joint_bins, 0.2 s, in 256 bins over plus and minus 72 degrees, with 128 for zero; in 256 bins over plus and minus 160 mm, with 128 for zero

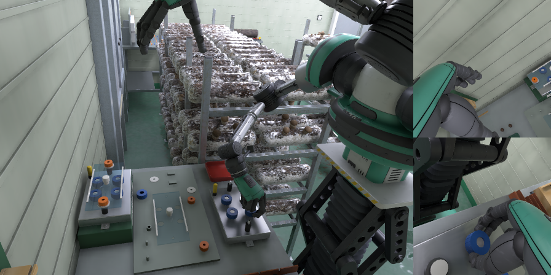R joints 25 50 -60 106 85 -70 -86, 259 -124 54, 0 1 -100, -57 82 1, 30, tips 14 23 124, 24 68 125, 6 69 125, -10 41 62, -21 40 56. L joints 121 5 -85 61 -98 91 -124, 534 -51 604, 0 0 -100, -100 0 0, 96, tips 15 12 123, 21 -106 124, 4 -106 125, -13 -107 122, -28 -104 102. Torso joints 447. Base. Camera 603 526 720, -22 -85 -48, -97 22 6

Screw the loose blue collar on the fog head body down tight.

115 138 134 140 115 156 167 42 128 128 128 128 128 128 128 128 128 128 128 127 128 128 127 128 128 128 127 128 128 128 255 128 128 128 128 128 128 128 128 128 128 128 128 128 128 128 128 128 128 128
